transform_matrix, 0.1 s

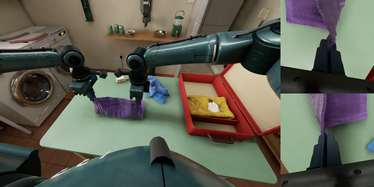R 417 67 133, 0 1 -100, 100 1 0, 3. L 408 288 129, -1 0 -100, -100 1 1, 3. Base. Head 9 46. Camera 109 12 507, 69 10 -72, 15 -99 0
right matrix: -0.008 1.000 -0.002 0.417 1.000 0.008 0.012 0.067 0.012 -0.002 -1.000 0.133; gripper: 0.003
left matrix: -0.006 -1.000 -0.007 0.408 -1.000 0.006 -0.002 0.288 0.002 0.007 -1.000 0.129; gripper: 0.003
base: 0.000 0.000 0.000
head: 0.149 0.800

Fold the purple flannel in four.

right matrix: -0.005 1.000 0.000 0.425 1.000 0.005 0.012 0.068 0.012 0.000 -1.000 0.133; gripper: 0.001
left matrix: -0.003 -1.000 -0.005 0.417 -1.000 0.003 -0.002 0.288 0.002 0.005 -1.000 0.129; gripper: 0.000
